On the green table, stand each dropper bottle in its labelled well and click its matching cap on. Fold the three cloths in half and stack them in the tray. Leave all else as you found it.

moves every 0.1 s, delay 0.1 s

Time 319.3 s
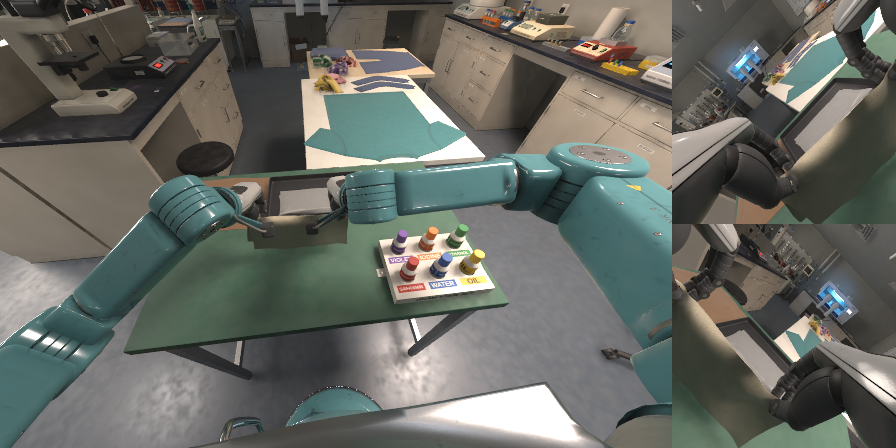C550 R502596340498598517478483596000t516540623i521555624m504556624e582550310 L457596335498599517500517401001t516460622i521445624m504443624e404586268 E492550

hold
hold
hold
hold
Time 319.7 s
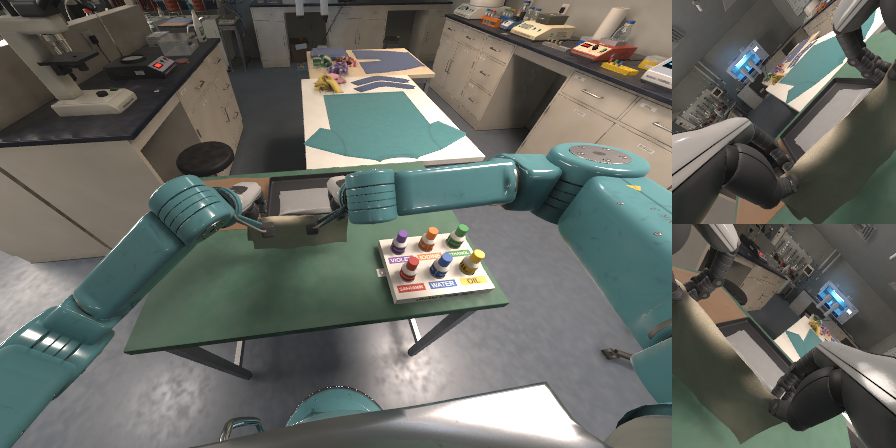C550 R502596340498598517478483596000t516540623i521555624m504556624e582550310 L457596335498599517500517401001t516460622i521445624m504443624e404586268 E492550

hold
hold
hold
hold
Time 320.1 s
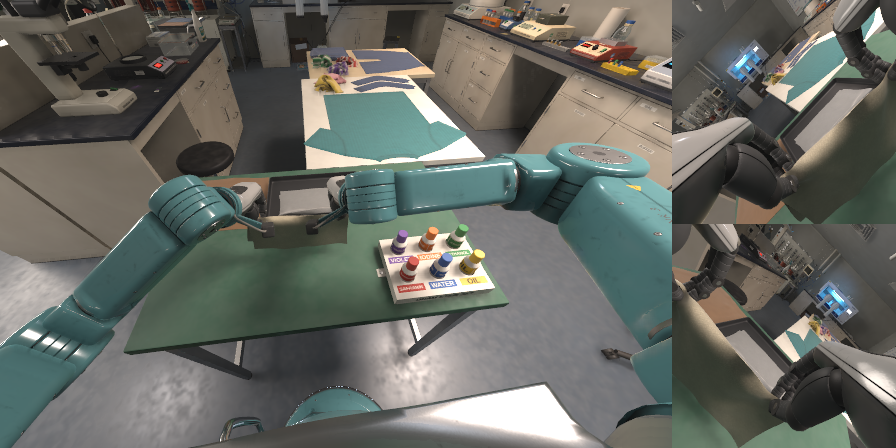C550 R502596340498598517478483596000t516540623i521555624m504556624e582550310 L457596335498599517500517401001t516460622i521445624m504443624e404586268 E492550

hold
hold
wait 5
R500499502 L500500502
R500499504501500500500 L500499504501500500500
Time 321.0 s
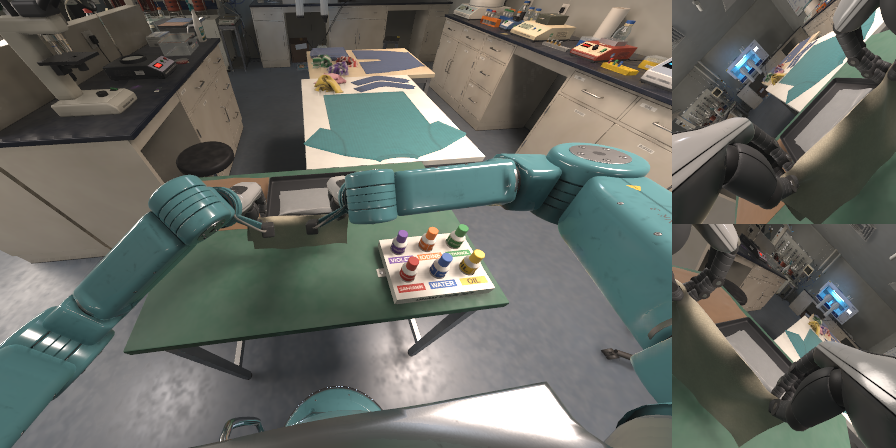C550 R502596340498598517478483596000t516540623i521555624m504556624e582550310 L457596335498599517500517401001t516460622i521445624m504443624e404586268 E492550

R500498507 L501498508
R501497511502500500500 L501497511502500500500
R502496516502500500500 L502496515503500500500
R502495519503500501500 L502495519503500501500
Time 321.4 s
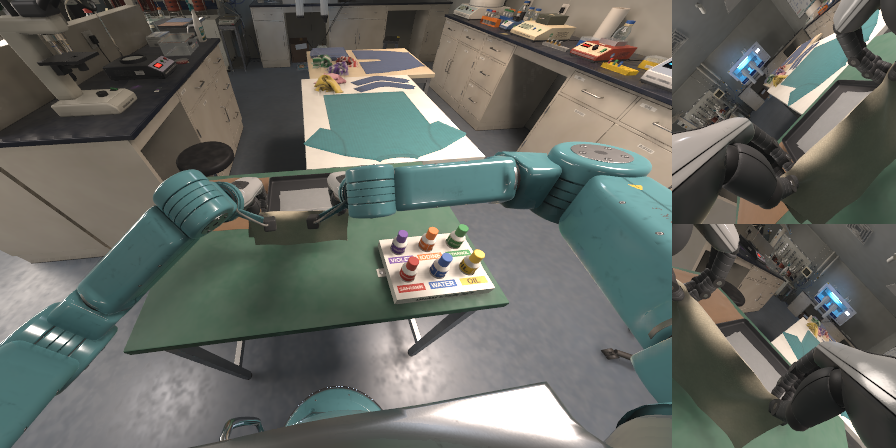C550 R502595345498598520478480596000t516540623i521555624m504556624e583549310 L458594340498598520501520402001t516460622i521445624m504443624e405586270 E492550

R502494523504500501500 L502494523503500501500
R502493527504500501500 L502493527504500500500
R502492530505500500500e499493501 L503493530505500500500
R502492531505501500500 L503492531506500501500
